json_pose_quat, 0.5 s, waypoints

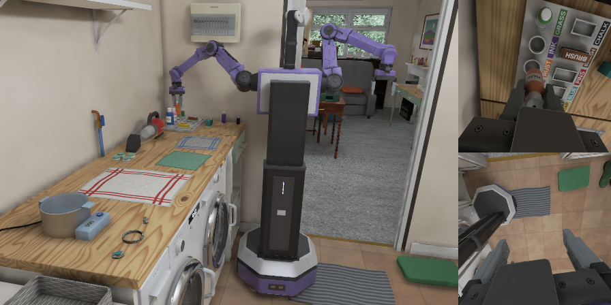R 75 -515 1210, 0 0 -100, 0 -100 0, 94. L 322 710 1049, 0 -1 -100, -6 -100 1, 34. Base. Camera -1886 112 1509, 94 10 -33, 11 -99 1
{"right": {"position": [0.075, -0.515, 1.210], "rotation": [0.000, -1.000, 0.000, 0.000], "gripper": 0.094}, "left": {"position": [0.322, 0.710, 1.049], "rotation": [0.004, 1.000, -0.031, -0.002], "gripper": 0.034}, "base": [0.000, 0.000, 0.000]}

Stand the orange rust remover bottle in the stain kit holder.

{"right": {"position": [0.076, -0.515, 1.210]}, "left": {"position": [0.323, 0.717, 1.025], "rotation": [0.000, 1.000, -0.031, 0.000], "gripper": 0.031}, "base": [0.000, 0.000, -0.001]}
